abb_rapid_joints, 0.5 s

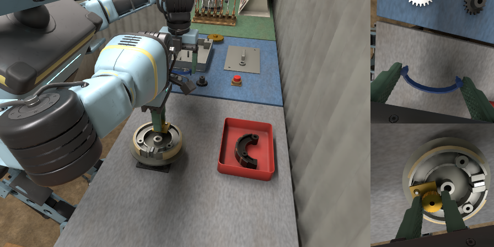R joints 140 17 -95 107 104 -86 89, 435 -16 92, 1 -1 -100, 0 -100 1, 27. L joints 140 51 -89 120 -74 97 -20, 435 215 131, 0 0 -100, 100 -1 0, 86. Torso joints 294. Base. Camera 607 -519 548, -15 74 -66, 98 21 1
T_ROB_R: MoveAbsJ [140.3,16.8,-95.1,106.7,104.3,-86.0,88.6], vmax, fine, tool0;
T_ROB_R: g_MoveTo 27.1;
T_ROB_L: MoveAbsJ [140.3,50.8,-88.6,120.0,-74.1,96.9,-20.0], vmax, fine, tool0;
T_ROB_L: g_MoveTo 86.2;
Set_torso [294.3];
Set_base [0.0,0.0,0.0];

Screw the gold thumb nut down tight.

T_ROB_R: MoveAbsJ [143.7,16.5,-98.8,106.6,106.8,-82.3,130.7], vmax, fine, tool0;
T_ROB_R: g_MoveTo 42.5;
T_ROB_L: MoveAbsJ [140.4,50.8,-88.6,120.0,-74.0,97.0,-20.0], vmax, fine, tool0;
T_ROB_L: g_MoveTo 80.3;
Set_base [0.1,0.0,0.0];
